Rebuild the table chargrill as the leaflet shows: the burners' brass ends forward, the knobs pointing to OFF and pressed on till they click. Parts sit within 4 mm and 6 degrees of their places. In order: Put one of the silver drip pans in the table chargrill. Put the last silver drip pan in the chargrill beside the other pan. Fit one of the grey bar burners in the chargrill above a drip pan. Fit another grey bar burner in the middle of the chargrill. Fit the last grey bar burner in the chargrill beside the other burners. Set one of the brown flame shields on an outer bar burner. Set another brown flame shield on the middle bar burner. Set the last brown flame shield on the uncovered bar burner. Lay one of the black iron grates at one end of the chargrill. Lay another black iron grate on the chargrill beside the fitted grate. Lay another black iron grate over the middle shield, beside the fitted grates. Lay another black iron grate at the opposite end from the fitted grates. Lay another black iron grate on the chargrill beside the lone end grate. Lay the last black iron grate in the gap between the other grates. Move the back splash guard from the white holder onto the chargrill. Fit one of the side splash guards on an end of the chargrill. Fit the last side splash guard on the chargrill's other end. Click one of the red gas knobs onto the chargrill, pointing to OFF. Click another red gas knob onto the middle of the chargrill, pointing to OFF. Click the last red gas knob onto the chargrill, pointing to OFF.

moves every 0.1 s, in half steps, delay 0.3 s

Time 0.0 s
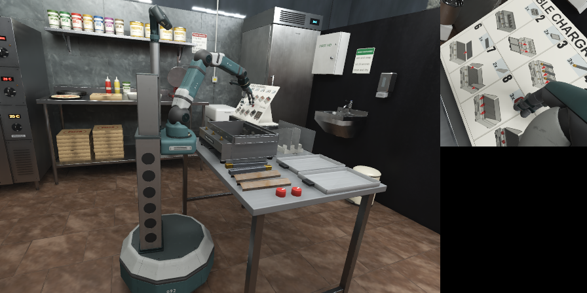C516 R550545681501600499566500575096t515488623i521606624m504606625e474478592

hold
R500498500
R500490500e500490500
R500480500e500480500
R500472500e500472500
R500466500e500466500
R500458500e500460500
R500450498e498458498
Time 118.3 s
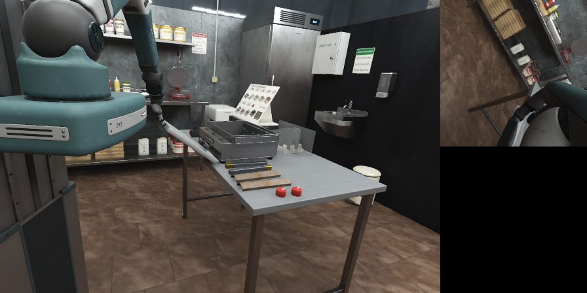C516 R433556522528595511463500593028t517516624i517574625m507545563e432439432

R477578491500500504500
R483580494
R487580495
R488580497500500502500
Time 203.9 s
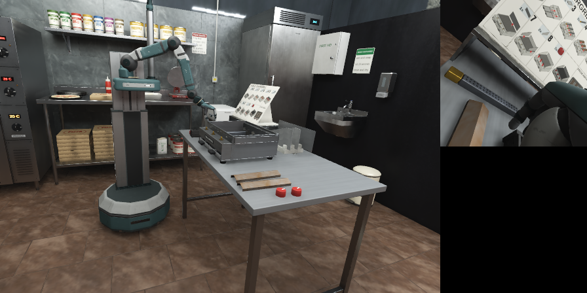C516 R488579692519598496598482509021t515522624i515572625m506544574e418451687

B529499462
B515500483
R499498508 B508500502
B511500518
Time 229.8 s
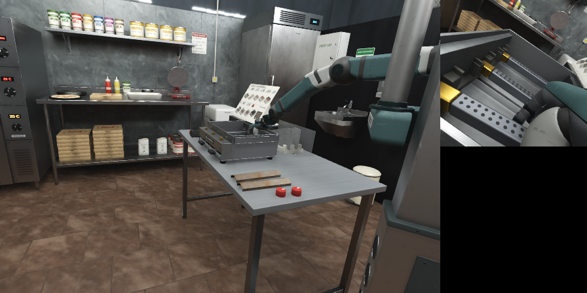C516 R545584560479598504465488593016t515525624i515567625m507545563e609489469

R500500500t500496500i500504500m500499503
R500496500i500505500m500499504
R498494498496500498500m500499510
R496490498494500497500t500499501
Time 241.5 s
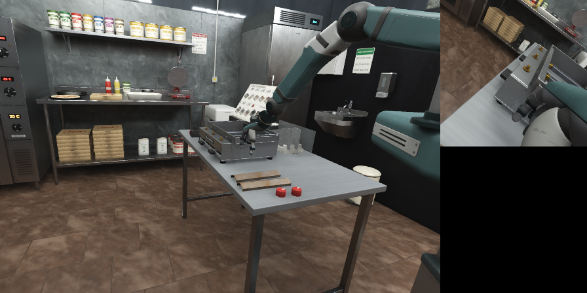C516 R534575497487599495460500592045t515506625i515587626m506544574e589460425

R515538494498502500500
R504520500
R502506500500500500500
R500500500
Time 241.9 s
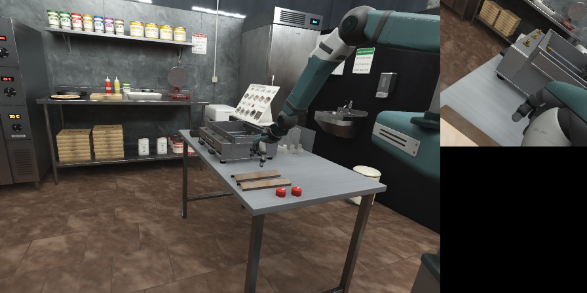C516 R544586493487599495463500593045t515506625i515587626m506544574e592462427

hold
R500502500
R504516500500498498500
R508534499
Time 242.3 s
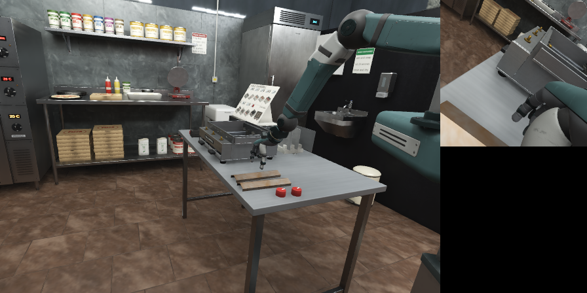C516 R544588493487599495463500593045t515506625i515587626m506544574e592464428

R506548499500498498500
R502550500
R502542498
R502530498
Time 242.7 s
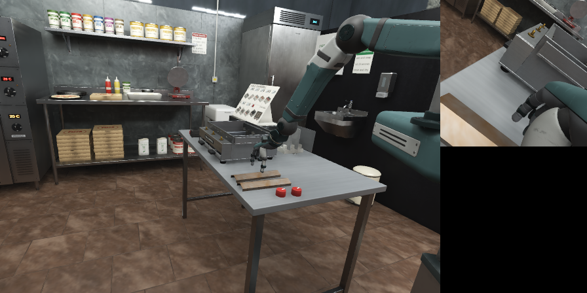C516 R545593493488599495462500593045t515506625i515587626m506544574e591467429

R502516500
hold
hold
Rt500502500i500496500
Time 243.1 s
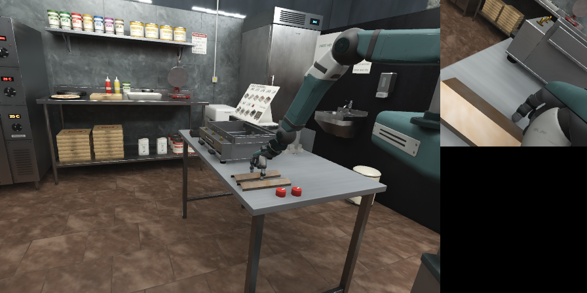C516 R545601493489599495462500592045t515506625i515587626m506544574e591475430

R500500500
Ri500496500
Rt500502500i500496500
Ri500496500
Ri500496500
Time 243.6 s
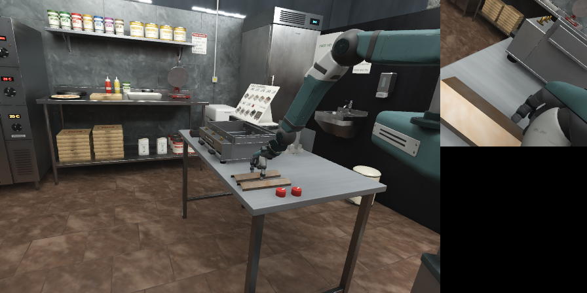C516 R545601493489599495462500592041t515507625i515583626m506544574e591475430

Rt500502500i500500499
Ri500501500
Rt500502500i500501500
Rt500502499
Rt500503500
Rt500504500
Rt500504500
Ri500495500
R500500500t501515498i501483498m500500497
Rt502526495i503473495
Rt502530493i503471493m500500497
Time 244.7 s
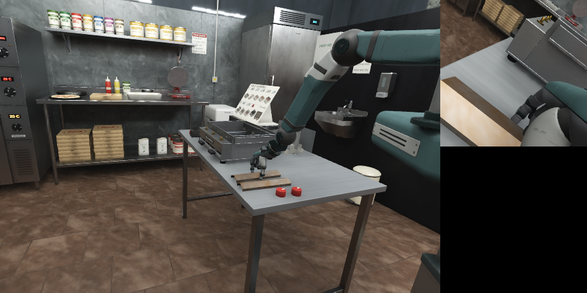C516 R545601493489599495462500592034t515513625i515581625m506544574e591475430

Rt503532492i504469492m500500497
Rm500500497
Rm500500497
Rm500500497
hold
Rm500500497
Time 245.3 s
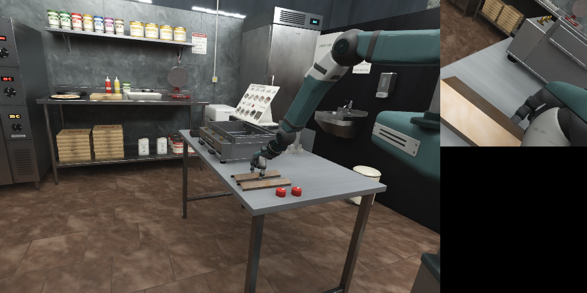C516 R546602493489599495462500592031t515515624i516579625m506544569e591475430

R500496500
R500476500m500500497
R498452502
R489428509
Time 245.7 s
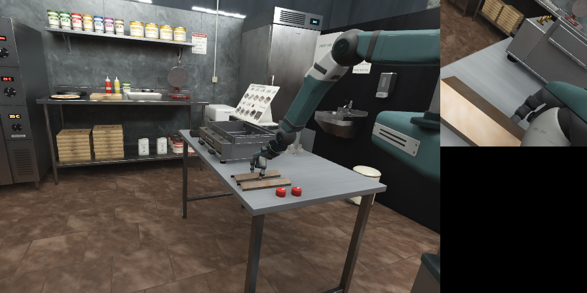C516 R546602493489599495462500592031t516515624i516579626m506544565e591475430

R480416518500498500500
R464414534
R453418547500498500500
R448418549500496500500
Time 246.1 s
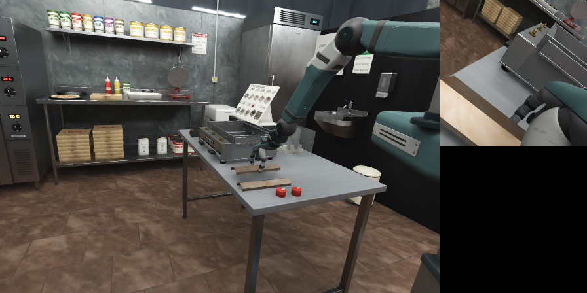C516 R544590494489599495462500592031t516515624i516579626m506544563e591468429

R451416547
R453412541500496500500
R456408535
R461414530
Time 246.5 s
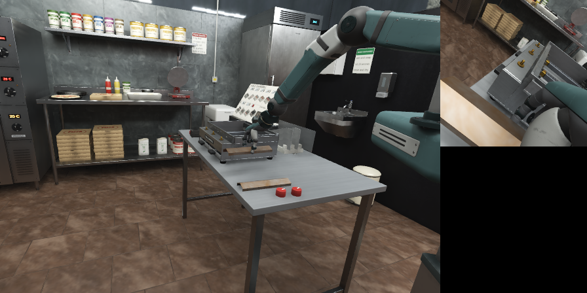C516 R534573504489599495460500591031t516515624i516579626m506544563e591462427

R467424525502498500500
R474442519502498500500
R483460512
R491480505
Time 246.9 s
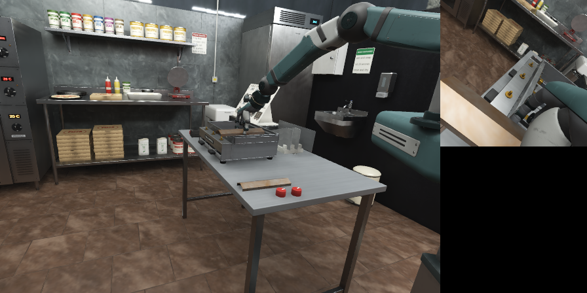C516 R525555511489599494458500591031t516515624i516579626m506544563e590460425

R498492502
hold
R500498500500500500500
hold
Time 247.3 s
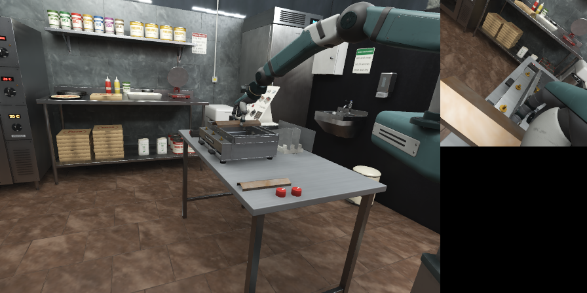C516 R522548513489599495457500590031t516515624i516579626m506544563e589460425

hold
B501500500
B509500502
B523500505
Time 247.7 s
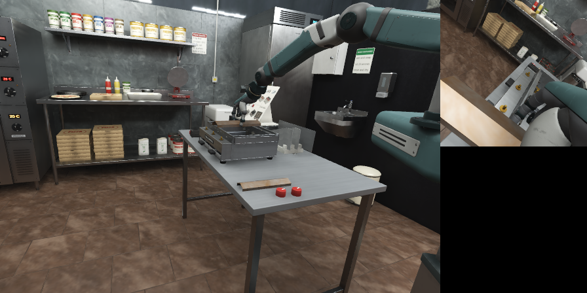C516 R522548513489599495457500590031t516515624i516579626m506544563e589460425

B538501513
B549502520
B554502520
B552502518
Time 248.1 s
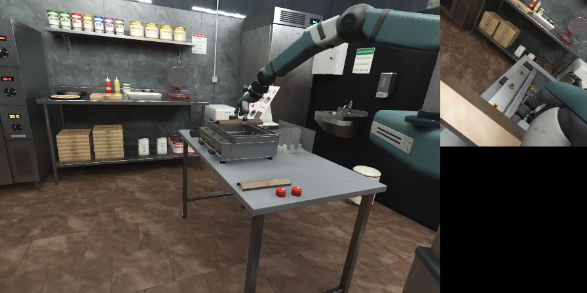C516 R525547521489599495458500591031t516515624i516579626m506544563e591460430

B545502516
B534502513
B519502509
hold
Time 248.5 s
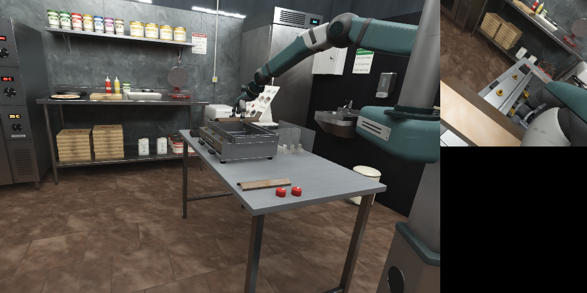C516 R523548539489599494455500589031t516515624i516579626m506544563e593460450

hold
hold
hold
hold
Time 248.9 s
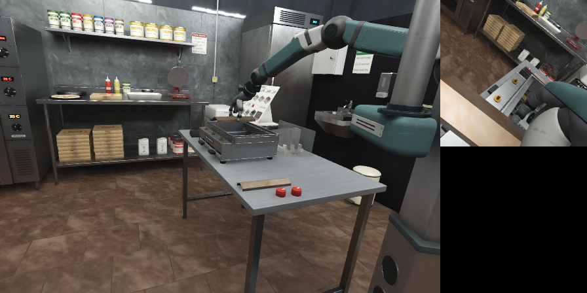C516 R520548542489599494452500588031t516515624i516579626m506544563e592461458

Rt504531493m500501499
hold
hold
hold
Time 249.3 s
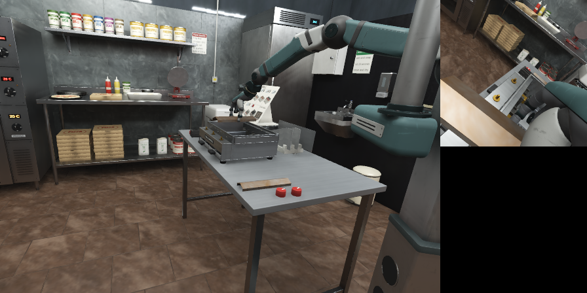C516 R521548543489599494453500588031t516515624i516579626m506544563e593460458

R504498500 B500500500
R515502510500502500500
R530506521500504500500
R547512531500508500500
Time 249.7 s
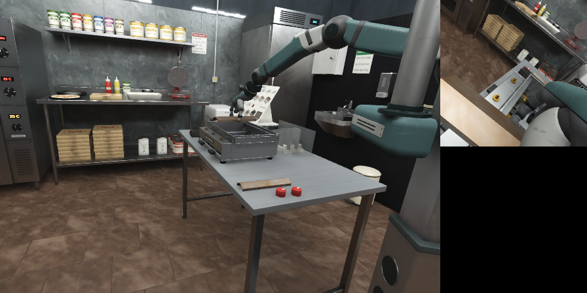C516 R521548543489599494453500588032t517515625i516579626m506545562e593460458

R560516539500510500500
R567518546500510498500
R569520548502510498500
R560528541502510500500
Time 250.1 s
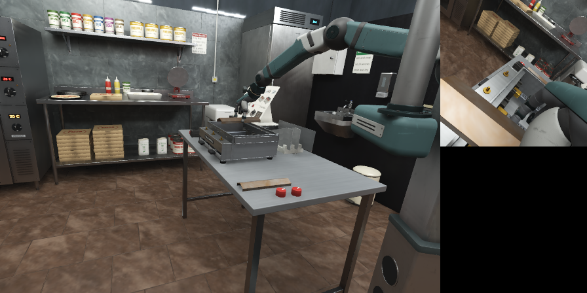C516 R529550548489599495457500590032t517515625i516579626m506545562e595461460

R545534531502508500500
R526534517
R511528505
R504514500t501531492i502469492
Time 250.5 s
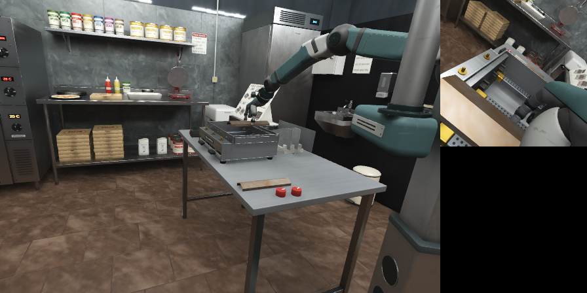C516 R542556557489599496464500593032t517515625i516579626m506545562e600465464

R502502500500500500500
hold
hold
R500508500502496498500
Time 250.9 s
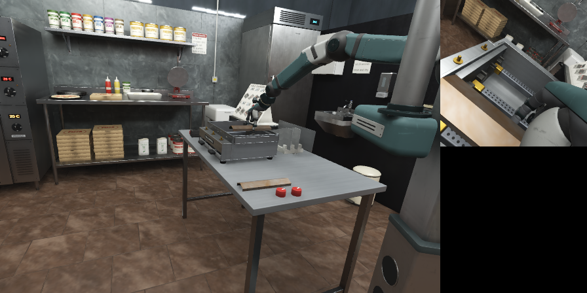C516 R544561559490599497464499593032t517515625i515579625m506545562e601469466

R500520502503492494500
R500538502502494496500
R500550500
R500550498
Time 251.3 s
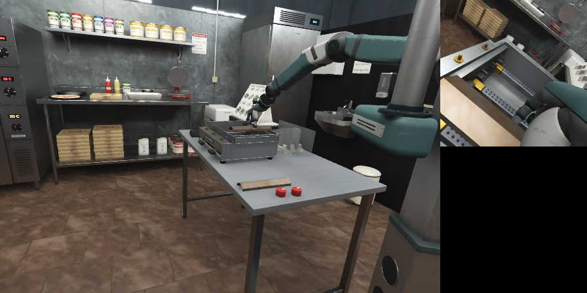C516 R544563559491600497463499593032t517515625i515579625m506545562e601470466

R500538500
R500528498
R500520498
R500510500
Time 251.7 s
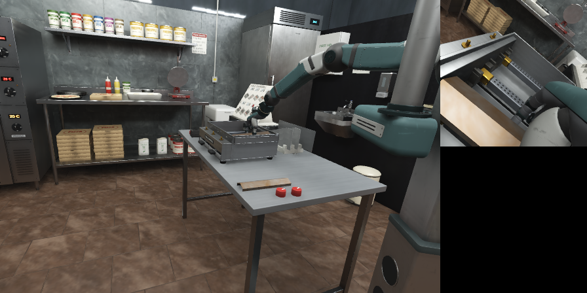C516 R544573559492600498461499592032t517515625i515579625m506545562e601478467

hold
Rt500531492
hold
R502500500t500524495i503476495
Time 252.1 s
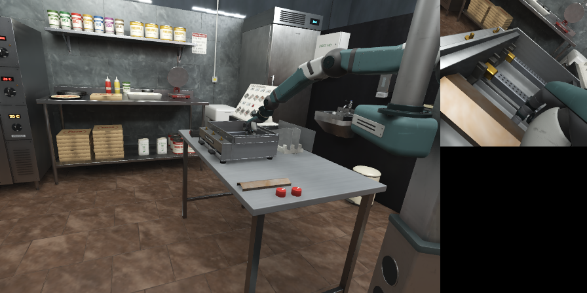C516 R544577559492600498461499592032t517515625i515579625m506545562e600483467

Rt500508499i501492499
Rt500499500i500501500
Rt500497500i500503500
R500500498t500495500i500504500
Rt499495500i500504500m500499505
R500500500t499498500m500498507
Rt499500500i500499500m500498508
